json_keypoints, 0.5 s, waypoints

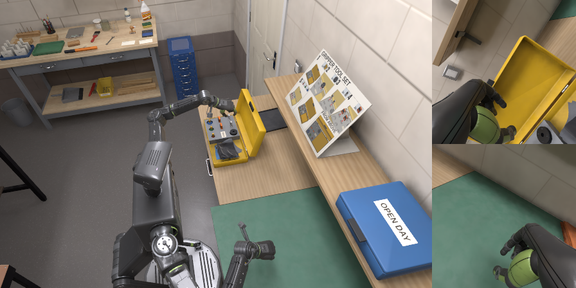R 439 -212 131, 0 21 -98, 100 1 0, 11, tips 15 28 124, 15 65 125, 6 43 74, -10 40 66, -21 39 60. L 463 566 268, 22 27 -94, -96 21 -17, 21, tips 15 -22 124, 15 -72 125, 6 -43 74, -10 -40 66, -22 -39 59. Base. Camera 207 -699 1397, 8 68 -73, 98 -18 -6
{"right": {"points": [439.7, -236.4, 248.0, 424.1, -211.9, 130.5, 454.8, -211.5, 130.6], "thumb": [15.1, 28.4, 124.4], "index": [14.9, 64.9, 125.4], "middle": [6.3, 43.4, 74.2], "ring": [-9.7, 40.1, 66.0], "little": [-21.4, 39.3, 60.0]}, "left": {"points": [436.0, 533.3, 380.5, 443.0, 570.3, 264.8, 482.4, 561.7, 271.6], "thumb": [15.0, -21.9, 124.2], "index": [15.4, -72.2, 125.1], "middle": [6.2, -43.3, 73.9], "ring": [-9.9, -39.8, 65.7], "little": [-21.7, -39.0, 59.3]}, "base": [0.0, 0.0, 0.000]}

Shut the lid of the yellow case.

{"right": {"points": [440.2, -236.7, 247.8, 424.5, -212.1, 130.3, 455.3, -211.6, 130.4], "thumb": [15.3, 27.9, 124.5], "index": [14.7, 65.0, 125.4], "middle": [6.2, 43.2, 74.1], "ring": [-9.7, 40.1, 66.2], "little": [-21.2, 39.3, 60.1]}, "left": {"points": [544.4, 543.1, 418.1, 537.0, 584.2, 303.7, 575.6, 595.1, 312.5], "thumb": [15.2, -21.8, 124.3], "index": [15.3, -72.4, 125.1], "middle": [6.1, -43.7, 73.8], "ring": [-9.9, -40.3, 65.6], "little": [-21.5, -38.9, 59.3]}}
